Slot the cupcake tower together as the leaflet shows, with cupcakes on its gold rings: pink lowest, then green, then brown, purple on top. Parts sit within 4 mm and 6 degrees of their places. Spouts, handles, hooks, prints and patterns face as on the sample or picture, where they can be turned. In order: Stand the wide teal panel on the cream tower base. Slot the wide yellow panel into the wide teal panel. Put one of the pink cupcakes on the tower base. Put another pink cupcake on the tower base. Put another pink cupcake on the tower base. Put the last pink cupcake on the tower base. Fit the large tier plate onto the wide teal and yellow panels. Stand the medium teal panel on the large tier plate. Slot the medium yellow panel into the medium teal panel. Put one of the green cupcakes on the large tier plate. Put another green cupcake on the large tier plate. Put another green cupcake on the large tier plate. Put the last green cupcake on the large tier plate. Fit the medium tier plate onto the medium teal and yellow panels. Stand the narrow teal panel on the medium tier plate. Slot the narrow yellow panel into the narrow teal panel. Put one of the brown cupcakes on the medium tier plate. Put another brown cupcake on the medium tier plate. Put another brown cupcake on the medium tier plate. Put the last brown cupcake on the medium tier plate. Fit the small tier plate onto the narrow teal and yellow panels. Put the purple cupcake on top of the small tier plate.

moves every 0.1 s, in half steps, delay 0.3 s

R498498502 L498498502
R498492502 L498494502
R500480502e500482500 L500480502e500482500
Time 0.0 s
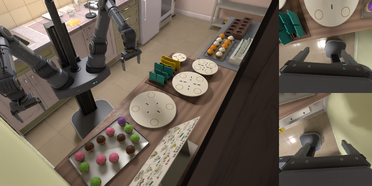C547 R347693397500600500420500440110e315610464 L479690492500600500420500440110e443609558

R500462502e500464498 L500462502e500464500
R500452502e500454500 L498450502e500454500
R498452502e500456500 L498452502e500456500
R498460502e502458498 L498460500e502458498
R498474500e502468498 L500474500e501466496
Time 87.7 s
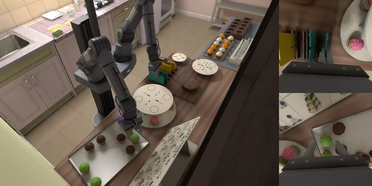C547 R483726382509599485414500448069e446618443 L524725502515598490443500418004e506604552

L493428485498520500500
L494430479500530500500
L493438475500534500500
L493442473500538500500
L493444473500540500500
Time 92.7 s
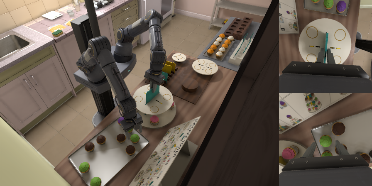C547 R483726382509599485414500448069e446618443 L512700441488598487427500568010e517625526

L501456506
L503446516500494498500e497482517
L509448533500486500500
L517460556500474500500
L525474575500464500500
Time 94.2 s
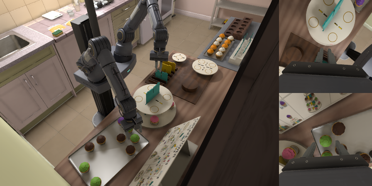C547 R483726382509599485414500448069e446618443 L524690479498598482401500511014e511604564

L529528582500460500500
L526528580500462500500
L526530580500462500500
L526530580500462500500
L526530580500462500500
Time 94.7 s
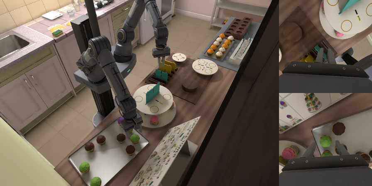C547 R483726382509599485414500448069e446618443 L531697500504598482403500476014e505600575

L526528580500462500500
L527530582502460500500
L526528578502462500500
L526530580500460500500
L526528578500462500500
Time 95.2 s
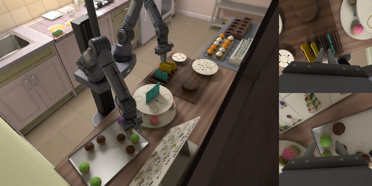C547 R483726382509599485414500448069e446618443 L538705521510598484417500444014e500599583

L522524569500468500500
L514518552500476500500
L508510529500486500500
L502502510
hold
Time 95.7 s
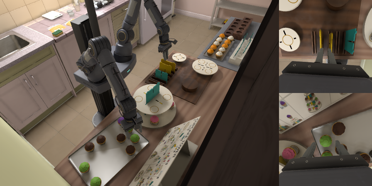C547 R483726382509599485414500448069e447618443 L545713540514598488439499421014e499599586

hold
hold
hold
L498498498
hold
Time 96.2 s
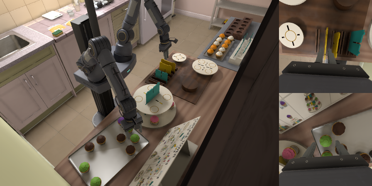C547 R483726382509599485414500448069e447618443 L545714542514598489442499418014e499599586

hold
hold
L498512500
L498526500
L496538503
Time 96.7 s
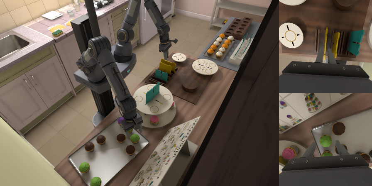C547 R483726382509599485414500448069e447618443 L545713541514598489442500418014e499599586

L496542503
L498540500
L498532500
L498518500
hold
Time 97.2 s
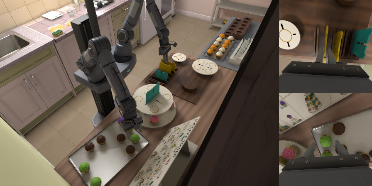C547 R483726382509599485414500448069e447618443 L545723542514598489442499418014e506601582

hold
L498498500502500500486
hold
hold
L498498502
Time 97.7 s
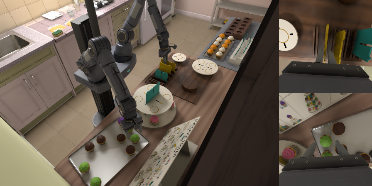C547 R483726382509599485414500448069e446618443 L545725541514598490442500418014e508602580

hold
hold
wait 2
L498478500
L498454500
L498428500
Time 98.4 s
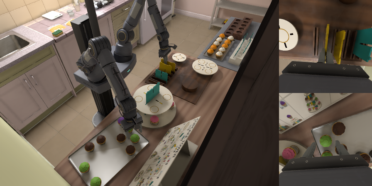C547 R483726382509599485414500448069e446618443 L545725542515598490442500418004e508602580

L498412500
L497398496500502500500
L493396487500504500500
L484402462500504500500
L474416440500504500500
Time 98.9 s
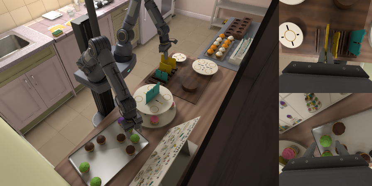C547 R483726382509599485414500448069e446618443 L545709541515598490442500418004e494598589

L466434423500504500500
L464442411
L463452405498504500500
L460458404
L460460404500504500500
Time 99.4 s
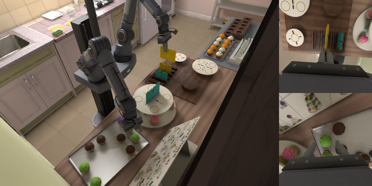C547 R483726382509599485414500448069e447618443 L540687528515598490439501420004e489596590

L460460402
L461460406500504500500e536508444
L461460406
L461462406498504500500
L460464402
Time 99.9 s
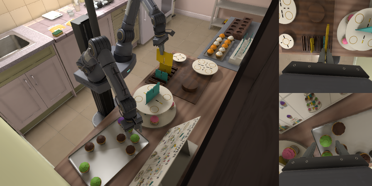C547 R483726382509599485414500448069e447618443 L530676502514598490437501422004e498597578

L460472402498504500500
L460482400
L459494398500504500500
L460504402
L460516404498504500500
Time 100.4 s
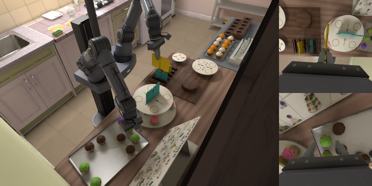C547 R483726382509599485414500448069e446618443 L521668476513598489435500424004e503601557

L462524410
L469524427498502498500
L477518447500502498500
L489508476
hold
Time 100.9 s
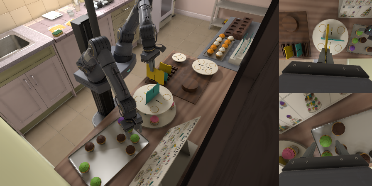C547 R483726382509599485414500448069e446618443 L511671450513599489433500426004e501608534

L501498504498500500500
hold
L499502504
L501514504
L503530504
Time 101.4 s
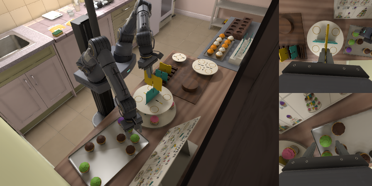C547 R483726382509599485414500448069e446618443 L509673445513598488432500426004e501610531

L503546504
L501554504
L499558506e517514493
L499560504
L500560502
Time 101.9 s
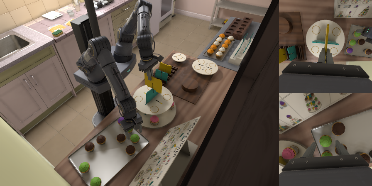C547 R483726382509599485414500448069e446618443 L509680445513598488432500426004e502611530

L498558502
L499550504
L499538504
L498530502
L498524502
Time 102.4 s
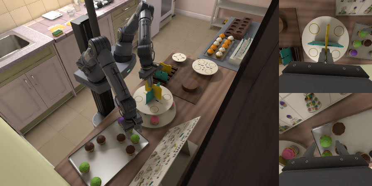C547 R483726382509599485414500448069e446618443 L509695445514598488432500426004e504614527

L498514502
hold
hold
L499506504500502500510
L499506504500502500509
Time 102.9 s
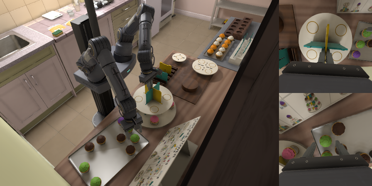C547 R483726382509599485414500448069e446618443 L509700445513598488432500426004e505615526

hold
hold
hold
L500500502
L498486502
L498464502
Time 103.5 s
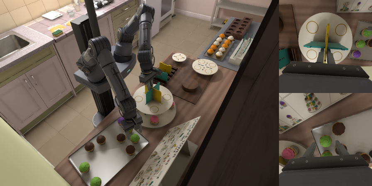C547 R483726382509599485414500448069e446618443 L509701445513598488432500427013e505616526

L506446511496498501500
L519440525493496504500
L538450546487492507500
L556464568479488508500
L569478582476486511500
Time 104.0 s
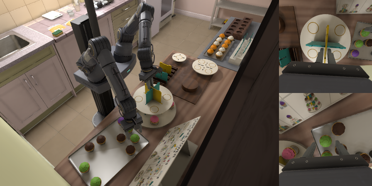C547 R483726382509599485414500448069e446618443 L510693446513598487432499426013e505612531

L572486586474488511500
L572490586474488511540
L572494584475486509540
L572500584475486509540
L569506582476486511540e510504590
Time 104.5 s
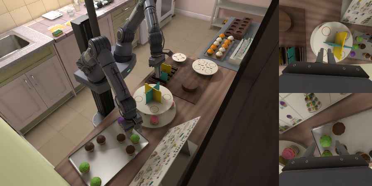C547 R483726382509599485414500448069e446618443 L526686465507595468441478422013e510604559

L569512582474486511540
L571518582474486511534
L571520582476486511500
L572522584476486511500
L572522584475488509500
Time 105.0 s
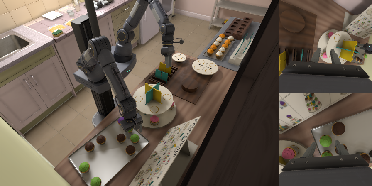C547 R483726382509599485414500448069e446618443 L544688486504585448454455423049e511605583

L574522585475486509500
L572522584475486509500
L572524584474486511500
L571526582474486511500
L571528582473486509500e528574570
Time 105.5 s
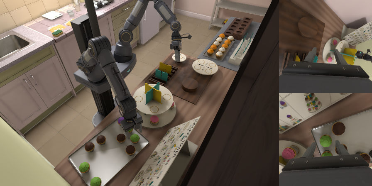C547 R483726382509599485414500448069e446618443 L563693508505572430468435431061e515613600

L567532579475488509500e527580566
L567540579475486509500
R498508500 L566548577474486511500
R498524500 L561552571474486511500
R498538500500500500497 L561558571474486511500
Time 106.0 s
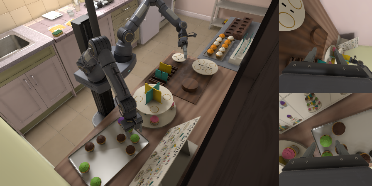C547 R483725382509599485414500448069e446618443 L582701529508554416482418445061e522632618

R498546500 L560560568475486509500
R498548500 L558562568475486509500
R498544500 L556560564475486509500
R498532500500500498497 L549556560477488509500
L537540544485490507500
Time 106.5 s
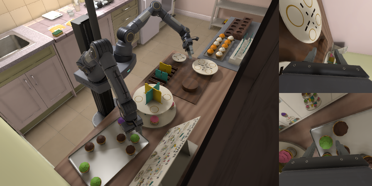C547 R483734382508599485414500448066e449623439 L598716548515534407496406465061e527657627

R496502501500500500497 L522524526491494504500
L508508511
R498500500500500500497
hold
hold
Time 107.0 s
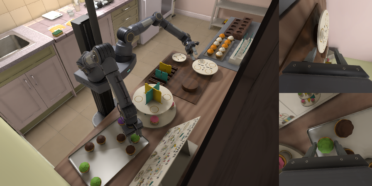C547 R483739382509599485414500448060e450625438 L608727560521521404505402480061e530674627

R498500500500500500497
hold
hold
R498500498502500500497
hold
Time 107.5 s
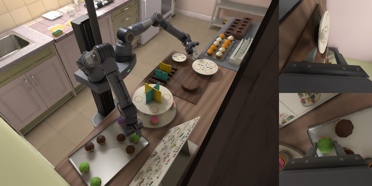C547 R483739382509598485414500448054e450625438 L608727560521521404504402480061e530674627

hold
hold
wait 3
R500478502
R504452507
R514422518
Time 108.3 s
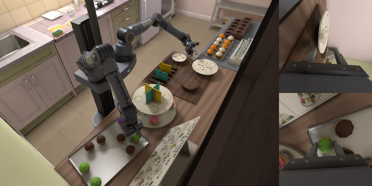C547 R483739382509599486414500448051e450625438 L608727560521521404504402480061e530674627

R520406529
R527396533
R527392533
R529396535
R532398538
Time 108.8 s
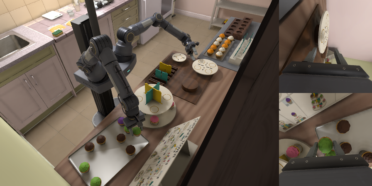C547 R488720388509599486414500448051e447614447 L608727560521521404504402480061e530674627

R540402547
R545412554
R553426563
R561436573
R567452579
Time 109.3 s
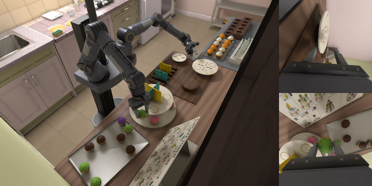C547 R498694399509599486414500448051e442605459 L608727560521521404504402480061e530674627

R572462584
R572470584e535506544
R572474584
R570484584
R570496584
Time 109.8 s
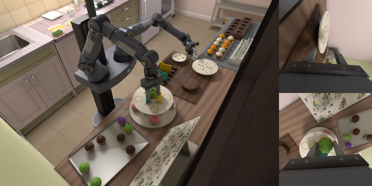C547 R516682420509599486414500448051e447604470 L609727560521521404504402480061e530674627

R564528575
R553560563
R534588540
R516598521
R501584504
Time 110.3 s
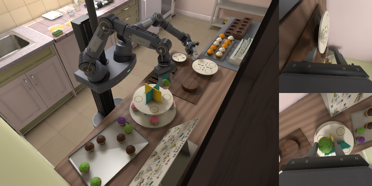C547 R533686440508599486414500448051e458609479 L609727560521521404504402480061e530673627

R496562501
R496530501
R496508501
R498498498
hold
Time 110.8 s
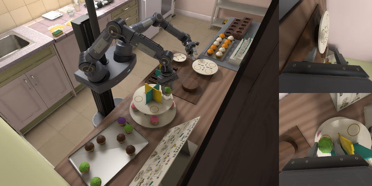C547 R535705443508599486414500448051e464615480 L609727560521521404504402480061e530673627

hold
hold
R496498499
hold
hold
R496498499
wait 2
R498512500
R498524500
R496530501
R496524501500500500518
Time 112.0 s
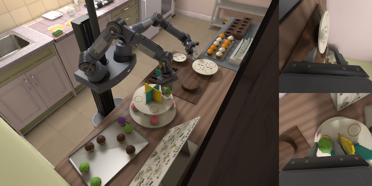C547 R535705443509599486414500448051e465615480 L609727560521521404504402480061e530673627

R496512501
R498502498
hold
hold
hold
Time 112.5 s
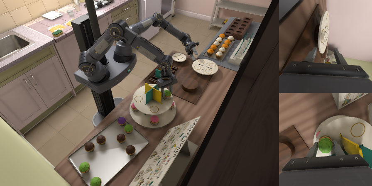C547 R535711443508599486414500448051e466617479 L609727560521521404504402480061e530673627

hold
hold
R498478500
R498452500
R496420501498502498500
R496400499
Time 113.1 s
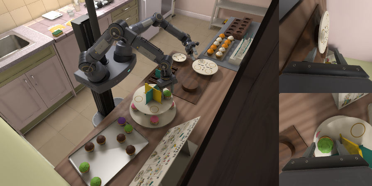C547 R535711443508599486414500448069e466616479 L609727560521521404504402480061e530673627

R493386495498504498500e472474512
R485392485498506498500
R464418460498506498500
R440450432498506498500
R426490417498506500500
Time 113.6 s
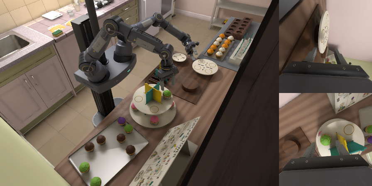C547 R535688442509598484413500450069e458609481 L608727560521521404504402480061e530674627

R424516415498506500500
R424532413498506500500
R426534417498504498500
R424536415498504498500
R424536417498504498500
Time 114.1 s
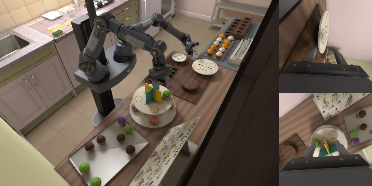C547 R519682424509598482411500455069e449604473 L608727560521521404504402480061e530674627

R424536413498504498500
R424534413498504498500
R424534415498506498500e492510461
R424536415496506501500
R426536417496504501500
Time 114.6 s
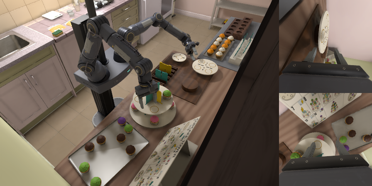C547 R501691402509597480409500458069e442604462 L608727560521521404504402480061e530674627

R426536417498504498500
R426534417498504498500
R426534417498504498500
R424536415498504498500
R424536415498506498500
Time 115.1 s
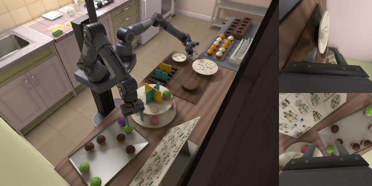C547 R482701379509597477407500462069e440608450 L608727560521521404504402480061e530674627

R426536417498506498500
R426536415498504498500
R424536415496504499500
R424536415496504499500
R427534419498504498500
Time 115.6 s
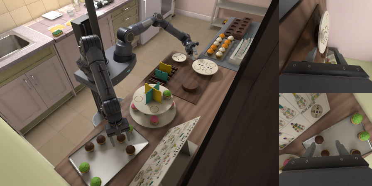C547 R464710357509597475406500466069e435618435 L608727560521521404504402480061e530674627

R426534417498506498500
R426536417
R429534420498504498500
R440528436498504498500
R458518455
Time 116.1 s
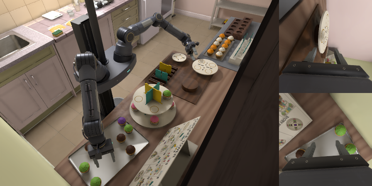C547 R445720335509596473405500470069e428634420 L608727560521521404504402480061e530674627

R479508478
hold
R498498502498500500500
hold
hold
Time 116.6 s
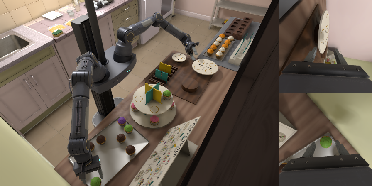C547 R434726322509596472404501472069e423645413 L608727560521521404504402479061e530674627

hold
hold
R500498500
hold
R500500500
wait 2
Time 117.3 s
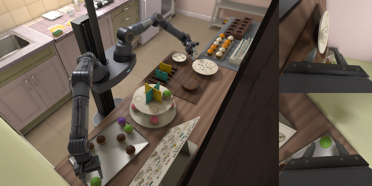C547 R434725322509595471404500472069e423645413 L608727560521521404504402480061e530674627

hold
R498514502
R498530500500500500497
R498546500
R498550500
R500546500
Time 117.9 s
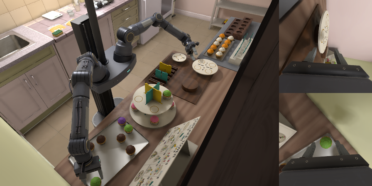C547 R435727322508595471404500472069e423646412 L608727560521521404504402480061e530674627

R498538500
R498522500500502500497
hold
R498496500500500500497
hold
